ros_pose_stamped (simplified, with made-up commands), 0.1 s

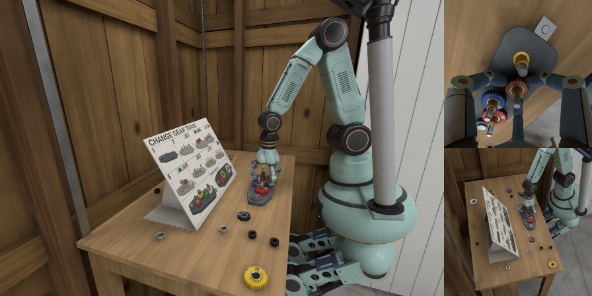R 254 100 18, 1 0 -100, -100 -2 -1, 38, tips 0 -28 132, 22 12 131, -24 14 132. Base. Camera 154 897 404, 33 -90 -29, -94 -34 -2
pose: {position: {x: 0.2541, y: 0.1004, z: 0.0184}, orientation: {x: -0.715, y: 0.699, z: -0.004, w: 0.004}}
gripper: {position: 0.0381}
thumb: {thumb_x: 0.0000, thumb_y: -0.0277, thumb_z: 0.1317}
index: {index_x: 0.0219, index_y: 0.0124, index_z: 0.1314}
middle: {middle_x: -0.0244, middle_y: 0.0143, middle_z: 0.1315}
base: {forward: 0.0000, left: 0.0000, turn_left: 0.000}

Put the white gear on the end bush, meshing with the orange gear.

pose: {position: {x: 0.2549, y: 0.0992, z: 0.0394}, orientation: {x: -0.715, y: 0.699, z: -0.004, w: 0.004}}
gripper: {position: 0.0378}
thumb: {thumb_x: 0.0000, thumb_y: -0.0279, thumb_z: 0.1317}
index: {index_x: 0.0213, index_y: 0.0120, index_z: 0.1313}
middle: {middle_x: -0.0238, middle_y: 0.0138, middle_z: 0.1314}
base: {forward: -0.0001, left: 0.0002, turn_left: 0.000}
